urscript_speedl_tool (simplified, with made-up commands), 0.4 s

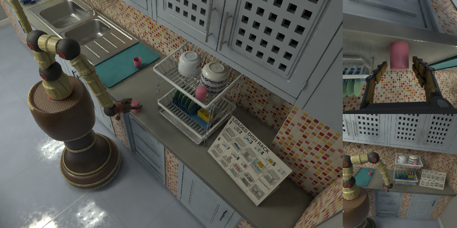R -247 1359 1145, 39 62 68, -87 0 50, 80. Base. Camera 1424, 0 79 61, 100 0 0

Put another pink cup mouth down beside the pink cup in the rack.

speedl(in_tool([-0.002, -0.002, 0.000, 0.00, 0.05, 0.00]), a=5)
rq_move(167)
set_base([0.000, 0.000, 0.000])
